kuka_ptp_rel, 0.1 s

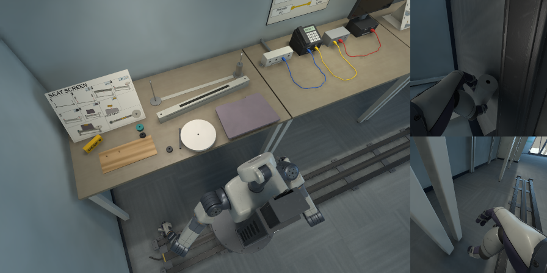R joints -54 14 19 131 -16 -49 105, 250 -431 310, 49 8 -87, 17 -99 0, 60, tips 15 9 124, 24 84 125, 7 84 125, -10 40 66, -21 40 60. L joints -24 43 -36 52 -104 -36 113, 190 564 46, 24 67 -70, -90 42 9, 33, tips 15 -22 124, 24 -70 125, 7 -70 125, -10 -41 57, -21 -41 51. Torso joints 253. Base. Camera -175 379 1962, 45 -20 -87, -40 -92 1

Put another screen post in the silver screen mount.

R: PTP_REL {A1 -0.02, A2 -0.03, A3 0.06, A4 0.15, A5 0.10, A6 -0.10, A7 -0.12}
L: PTP_REL {A1 -0.18, A2 0.14, A3 0.12, A4 0.33, A5 0.20, A6 0.06, A7 -0.21}
L: GRIP(17.2)
L: SET_thumb({thumb_x 0.6, thumb_y -2.1, thumb_z -0.9})
L: SET_index({index_x -0.3, index_y 1.3, index_z -0.1})
L: SET_middle({middle_x -0.6, middle_y 1.4, middle_z 0.1})
L: SET_ring({ring_x 0.1, ring_y -1.3, ring_z -0.9})
L: SET_little({little_x -0.4, little_y -1.1, little_z -0.9})
SET_torso({t1 9.8})
